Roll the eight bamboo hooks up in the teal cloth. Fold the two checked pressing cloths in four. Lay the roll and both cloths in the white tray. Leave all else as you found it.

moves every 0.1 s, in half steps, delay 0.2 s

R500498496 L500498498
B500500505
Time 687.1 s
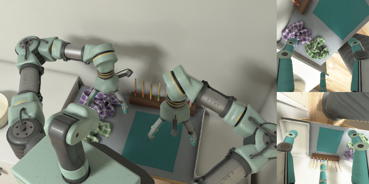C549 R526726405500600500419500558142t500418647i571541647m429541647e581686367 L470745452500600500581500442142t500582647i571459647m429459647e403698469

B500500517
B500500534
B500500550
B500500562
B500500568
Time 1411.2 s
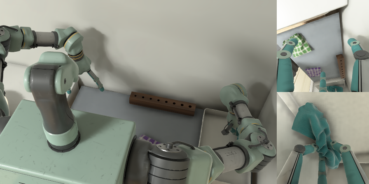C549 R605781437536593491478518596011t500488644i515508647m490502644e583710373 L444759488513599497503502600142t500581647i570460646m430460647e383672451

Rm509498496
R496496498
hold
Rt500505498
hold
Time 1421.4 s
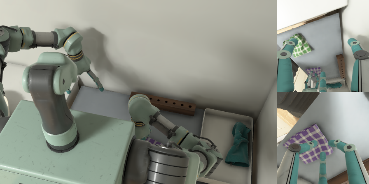C549 R498786431496600503497497600036t500474646i522513647m478513646e551734382 L443759488514599497503502600142t500581647i570460646m430460647e383672451

hold
hold
hold
R502500496
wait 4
R502508498
R502520498
R502532498
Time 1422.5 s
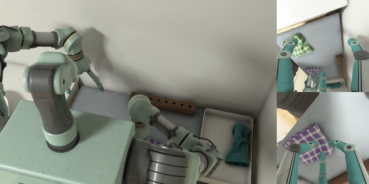C549 R498787431497600503497497600036t500474646i522513647m478513646e551735381 L443759488514599497503502600142t500581647i570460646m430460647e383672451

R502534498
R502528498
R500518498
R500512498
R500510498
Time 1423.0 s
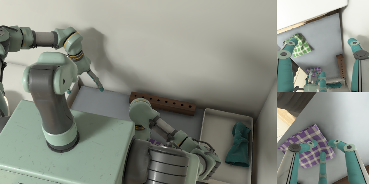C549 R498793431496600502497498600036t500474646i522513647m478513646e550737379 L443759488514599497503502600142t500581647i570460646m430460647e383672451

hold
R500504496
R500502496
R500502496
hold
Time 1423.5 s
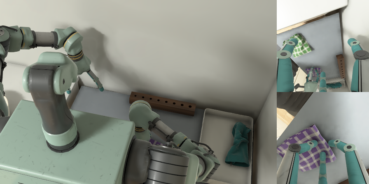C549 R498795431496600503497497600036t500474646i522513647m478513646e549738379 L443759488514599497503502600142t500581647i570460646m430460647e383672451

Rm499501500
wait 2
R500502498500500496500t500499501
R500502498500500494500t500501501i498499500m502499501
Rt500507498i490494496m509494497
R502502496t500516493i479488489m520488490
Rt500520491i476486486m524486486
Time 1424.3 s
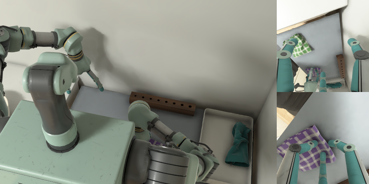C549 R498795431499600502497498600030t500477646i520511646m480512646e548737379 L443759488514599497503502600142t500581647i570460646m430460647e383672451

Rt500510496i488493494m512493494
Rt500501501i497499501m503499501
Rt500499502i500501502m500501502
Rt500498502i501501502m499502502
Rt500497502i503502502m497503502
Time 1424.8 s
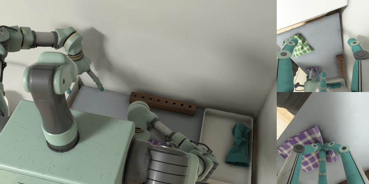C549 R498795431499600503497497600006t500488643i509504642m491504642e548738379 L443759488514599497503502600142t500581647i570460646m430460647e383672451

R502498498t500494502i506504503m494504503
Rt500493503i508505504m492505504
Rt500493503i507505503
Rt500493502m495503502
Rt500493502m495503501
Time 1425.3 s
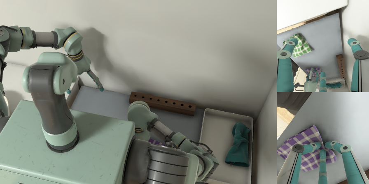C549 R498795431499600503497497600020t500483645i517510646m485508646e548738379 L443759488514599497503502600142t500581647i570460646m430460647e383672451

Rt500500501i496498499m501499500
Rt500507498i489493495m509495496
R502502496t500514494i481489489m518490490
Rt500517492i479488487m521488487
Rt500515492i482490488m518490488
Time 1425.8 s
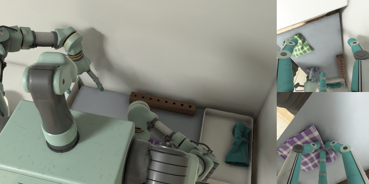C549 R499796431499600503497497600004t500489643i508504642m492504642e548738379 L443759488514599497503502600142t500581647i570460646m430460647e383672451

Rt500513493i484491489m517491489
R502496496t500517490i479489484m522488484
Rt500518489i478488483m523488483
R502498496i477488482m523488482
R502498496t500518489m523487482
hold
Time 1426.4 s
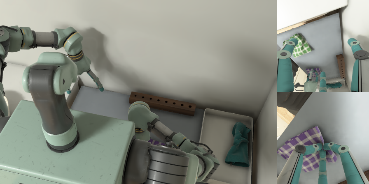C549 R499796431499600503497497600002t500490643i508504642m493504642e549738379 L443759488514599497503502600142t500581647i570460646m430460647e383672451

R504498496
Ri477487482
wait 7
R500494498
R500488498
R500482498
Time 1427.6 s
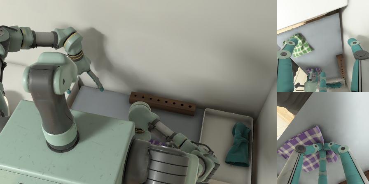C549 R499796431499600503497497600002t500490643i507504642m492504642e549738378 L443759488514599497503502600142t500581647i570460646m430460647e383672451

R500478498
R500476498
R500474498
R500470500
R500468500498500498500
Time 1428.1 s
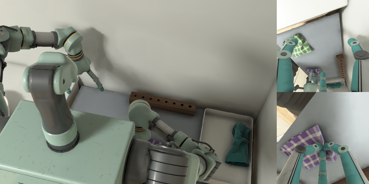C549 R500791431499600503497497600002t500490643i507504642m493503642e550736380 L443759488514599497503502600142t500581647i570460646m430460647e383672451

R500462500
R500458500
R500454502498500500500
R502456500496500500500
R502466500
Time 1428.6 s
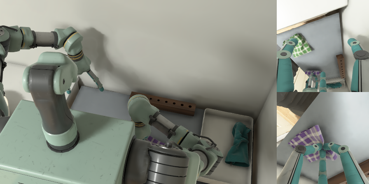C549 R499785431500600502497498600002t500490643i507504642m493503642e552733383 L443759488514599497503502600142t500581647i570460646m430460647e383672451

hold
hold
R500496498
Re492504498
hold
hold
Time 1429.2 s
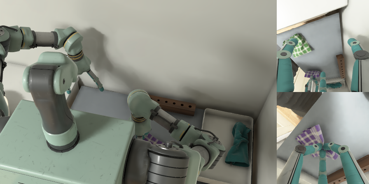C549 R500781431500600500497500600002t500490643i507504642m493503642e553730386 L443759488514599497503502600142t500581647i570460646m430460647e383672451

hold
hold
R500474498
R502450500500498500500
R504432502502496500500
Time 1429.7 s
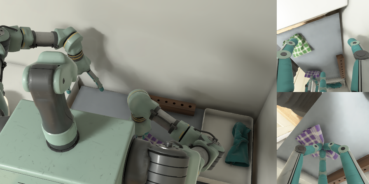C549 R500780431500600500497500600002t500490643i507504642m493503642e553730386 L443759488514599497503502600142t500581647i570460646m430460647e383672451

R506430502500494500500
R506432504500492500500
R508434506500490500500e514456535
R508440508500488500500e511462529
R510446508500486500500
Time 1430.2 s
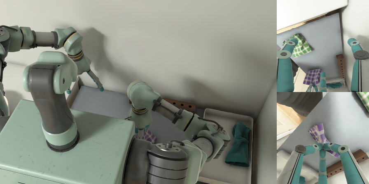C549 R501766433500600501491499600002t500490643i507503642m493503642e557721393 L443759488514599497503502600142t500581647i570460646m430460647e383672451

R512454509500486500500
R514462511500484500500
R515472513500482500500
R521476515500478500500
R529480517500474498500
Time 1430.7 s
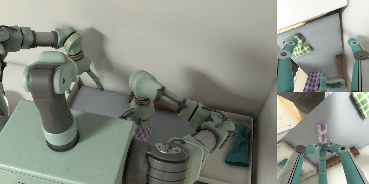C549 R503758435500600501482499598002t500490643i508503642m493503642e560714396 L443759488514599497503502600142t500581647i570460646m430460647e383672451

R539480520500470498500
R547482524500464498500e510500492
R555484525502460498500
R563486527502456496500
R567486527502454496500
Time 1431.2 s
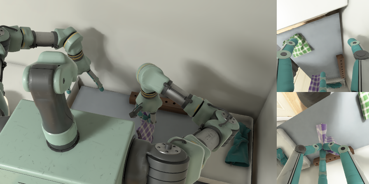C549 R511755440501600501460500592002t500490643i508503642m493503642e563713396 L443759488514599497503502600142t500581647i570460646m430460647e383672451

R571486527502452496500e521492487
R575488527502450496500e523492485
R577490526502450494500e519496485
R575492523502450494500
R573494519502452494500
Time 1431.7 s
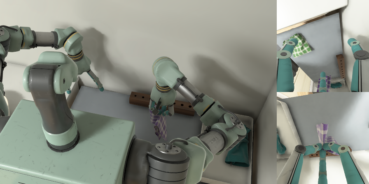C549 R527753446503600503430500571002t500490643i508503642m493504642e568712392 L443759488514599497503502600142t500581647i570460646m430460647e383672451

R571494517502454494500
R571494515502456494500t500519488e517496485
R570496511500458494500
R570496509500456494500
R572496507502456494500
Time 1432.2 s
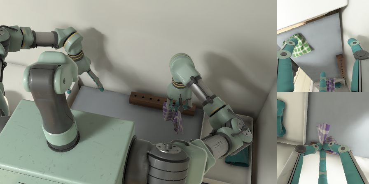C549 R540752450505600505412502548002t500490643i508503642m493504642e571712388 L443759488514599497503502600142t500581647i570460646m430460647e383672451

R576498507502456492500
R576496505502456492500
R578496504502456492500e501516482
R576496501502458492500
R574496501502460492500
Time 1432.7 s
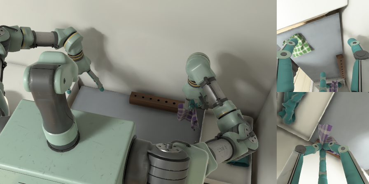C549 R558752452508599509401507516002t500490643i508503642m493504642e574713383 L444759488513599497503502600142t500581647i570460646m430460647e383672451

R570498499502462492500
R566496499502466492500
R560498499502470494500
R554498498502476494500
R550500496502480496500e498508494
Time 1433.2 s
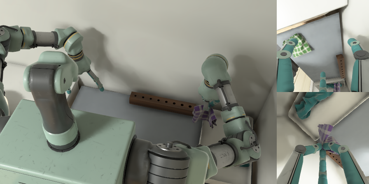C549 R571752453510599512401511493002t500490643i508503642m493503642e576715379 L444759488513599497503502600142t500581647i570460646m430460647e383672451

R546504496502482496500
R544510496502482496500
R540514496502484496500
R538516496502486496500
R534518494500488496500
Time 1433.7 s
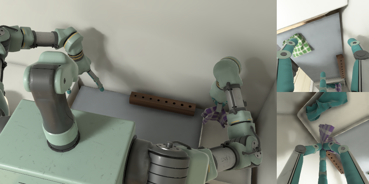C549 R581754453511598515403514479002t500490643i508503643m493503642e576716376 L444759488513599497503502600142t500581647i570460646m430460647e383672451

R530518493
R520512495502494498500
R510506496
hold
R500498498500500500500
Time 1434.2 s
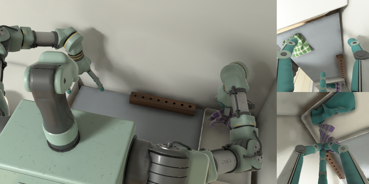C549 R587758452511598516405515474002t500490643i508503643m493503642e577717374 L444759488513599497503502600142t500581647i570460646m430460647e383672451

hold
R498496498
hold
hold
hold
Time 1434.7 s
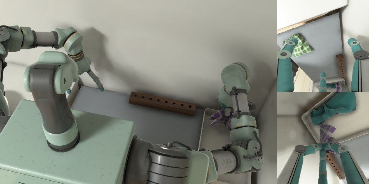C549 R587758452511598516405515474002t500490643i508503643m493503642e577717374 L444759488513599497503502600142t500581647i570460646m430460647e383672451

hold
hold
hold
hold
hold
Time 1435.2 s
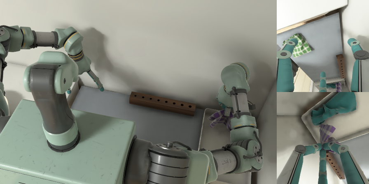C549 R587758452511598516405515474002t500490643i508503643m493503642e577717374 L444759488513599497503502600142t500581647i570460646m430460647e383672451

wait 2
Re490506510
Re475520515
Re461532520
Re449538526
Re443538529
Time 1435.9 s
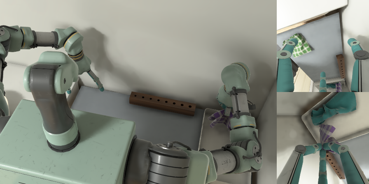C549 R587758452511598516405515474002t500490643i508503643m493503642e574720375 L444759488513599497503502600142t500581647i570460646m430460647e383672451

Re441536531
Re440532533
hold
hold
Re487502511
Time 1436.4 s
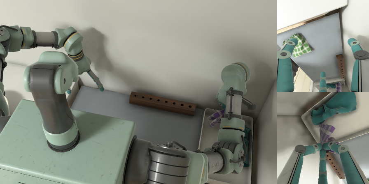C549 R587758452511598516405515474002t500490643i508503643m493503642e563727380 L444759488513599497503502600142t500581647i570460646m430460647e383672451

hold
hold
hold
hold
hold
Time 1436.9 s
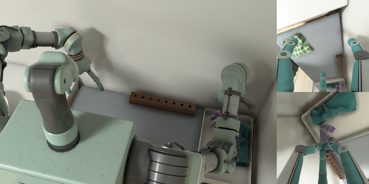C549 R587758452511598516405515474002t500490643i508503643m493503642e562728380 L444759488513599497503502600142t500581647i570460646m430460647e383672451

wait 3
R498504494
R496512490
R497520486
R495524484
R495524482
R493526480
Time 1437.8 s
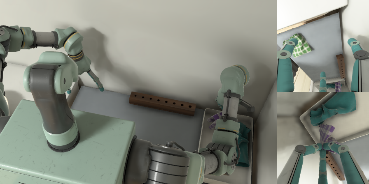C549 R586761451511598516405515474002t500490643i508503643m493503642e562729378 L444759488513599497503502600142t500581647i570460646m430460647e383672451

R493526478
R493530474
R491530468
R492530464
R490530461
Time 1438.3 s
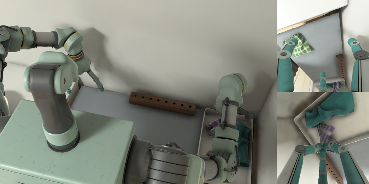C549 R585768446511598516405515474002t500490643i508503643m493503642e561733372 L444759488513599497503502600142t500581647i570460646m430460647e383672451

R490532459
R490532459e490522463
R490530459
R490528459
R490526461498500502500
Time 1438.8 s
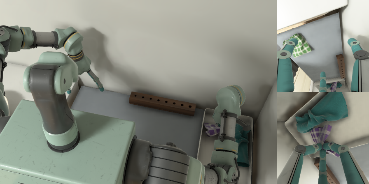C549 R584774439511598516405515474002t500490643i508503643m493503642e560738364 L444759488513599497503502600142t500581647i570460646m430460647e383672451

R490526461496500502500
R490524461
R490524461496500500500
R490522461496500500500
R490522461496500500500
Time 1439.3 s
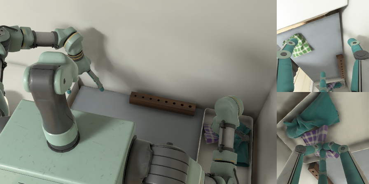C549 R582780431510598514405514474002t500490643i508503643m493503642e560741356 L444759488513599497503502600142t500581647i570460646m430460647e383672451

R490522461496500502500
R492520462e491512476
R492516464496500502500
R493510474
R495504486498500500500
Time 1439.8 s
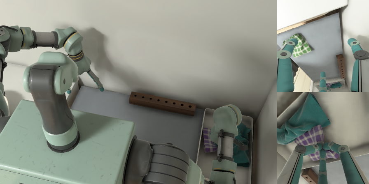C549 R580785423510599511404512473002t500490643i508503643m493503642e558743350 L444759488513599497503502600142t500581647i570460646m430460647e383672451

hold
hold
hold
hold
hold
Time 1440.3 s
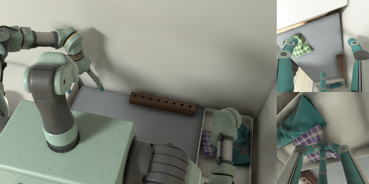C549 R579786422510599511404512473002t500490643i508503643m493503642e558743348 L444759488513599497503502600142t500581647i570460646m430460647e383672451

hold
R498496498
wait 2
R495502486498500500500
R491506472496500500500
R488510461494500502500
R488510459492502502500
R490510459492502502500
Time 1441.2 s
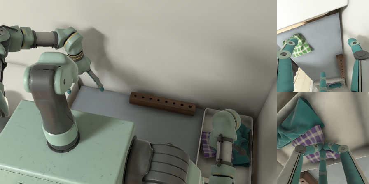C549 R578787418509599508404511473002t500490643i508503643m493503642e558744346 L444759488513599497503502600142t500581647i570460646m430460647e383672451

R490510461492500502500
R490510463494500502500
R490510465494500504500e493504486
R490508465494500504500
R489508467494500504500
